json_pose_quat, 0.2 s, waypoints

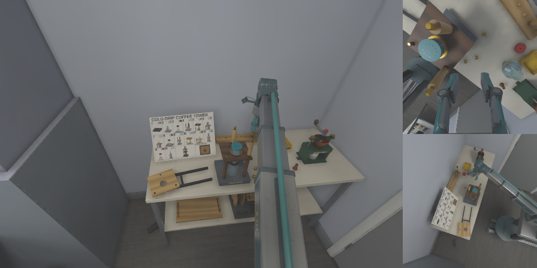R 762 -211 344, 2 3 -100, 69 -72 0, 39. Camera 40 160 921, 76 -9 -64, -11 -99 0
{"arm": {"position": [0.762, -0.211, 0.344], "rotation": [0.009, -0.928, -0.373, -0.017], "gripper": 0.039}}

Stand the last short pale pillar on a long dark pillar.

{"arm": {"position": [0.813, -0.236, 0.318], "rotation": [0.013, -0.921, -0.389, -0.029]}}
